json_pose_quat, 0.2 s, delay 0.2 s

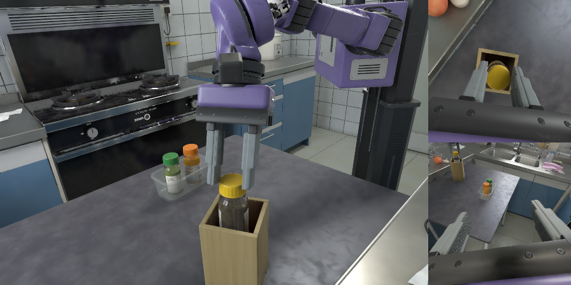R 410 -20 1069, 45 85 -27, 88 -37 31, 94. L 457 759 939, 10 34 -93, 96 -27 0, 38. Camera 439 1091 1138, 10 -91 -40, -99 -8 -7
{"right": {"position": [0.410, -0.020, 1.069], "rotation": [0.224, -0.608, -0.514, -0.562], "gripper": 0.094}, "left": {"position": [0.457, 0.759, 0.939], "rotation": [0.108, -0.783, -0.595, -0.145], "gripper": 0.038}}

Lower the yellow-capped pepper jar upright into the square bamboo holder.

{"right": {"position": [0.410, -0.021, 1.069]}, "left": {"position": [0.456, 0.758, 0.885], "rotation": [0.109, -0.783, -0.594, -0.146], "gripper": 0.028}}
